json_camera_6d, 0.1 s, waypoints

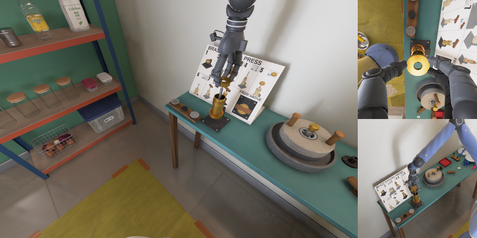R 180 -162 599, 1 70 71, 71 -50 49, 47, tips 0 -35 176, 15 34 178, -15 35 178. Camera 569, -1 -71 -71
{"arm": {"position": [0.180, -0.162, 0.599], "rotation": [-0.705, -0.500, 0.503, 0.709, -0.505, 0.492], "gripper": 0.047, "thumb": [0.000, -0.035, 0.176], "index": [0.015, 0.034, 0.178], "middle": [-0.015, 0.035, 0.178]}}

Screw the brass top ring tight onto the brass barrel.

{"arm": {"position": [0.180, -0.148, 0.613], "rotation": [-0.703, -0.505, 0.502, 0.712, -0.507, 0.486], "gripper": 0.034, "thumb": [0.000, -0.006, 0.166], "index": [0.015, 0.011, 0.171], "middle": [-0.015, 0.012, 0.171]}}
